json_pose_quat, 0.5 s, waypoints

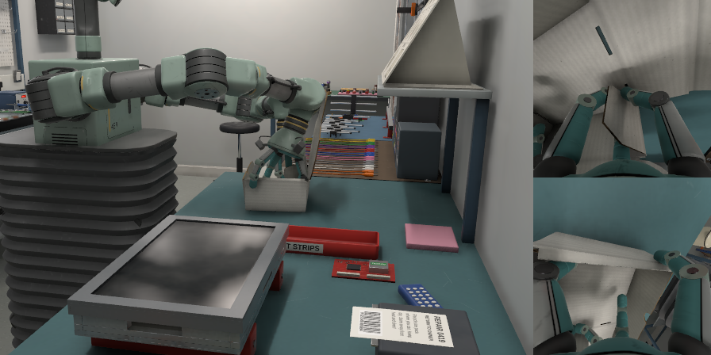R 521 -77 53, -31 -25 -92, -95 13 29, 104, tips 0 -62 147, 46 32 147, -53 31 147. L 546 96 16, 9 -9 -99, -23 97 -11, 0, tips 0 6 144, 3 -8 145, -7 -6 146. Base. Camera 755 -1368 404, -18 95 -24, 98 19 1
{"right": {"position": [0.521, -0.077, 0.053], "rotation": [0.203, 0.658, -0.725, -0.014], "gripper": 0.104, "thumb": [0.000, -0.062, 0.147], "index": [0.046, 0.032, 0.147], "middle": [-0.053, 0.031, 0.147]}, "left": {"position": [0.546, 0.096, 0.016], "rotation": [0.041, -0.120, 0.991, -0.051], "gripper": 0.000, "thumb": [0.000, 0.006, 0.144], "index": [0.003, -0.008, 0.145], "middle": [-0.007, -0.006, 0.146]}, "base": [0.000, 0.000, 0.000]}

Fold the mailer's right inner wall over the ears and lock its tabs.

{"right": {"position": [0.525, -0.069, 0.077], "rotation": [0.191, 0.619, -0.761, -0.026], "gripper": 0.086, "thumb": [0.000, -0.064, 0.146], "index": [0.021, 0.025, 0.144]}, "left": {"position": [0.544, 0.097, -0.005], "rotation": [0.028, -0.119, 0.991, -0.046], "thumb": [0.000, -0.004, 0.139], "index": [-0.009, 0.005, 0.136], "middle": [0.008, 0.004, 0.136]}}
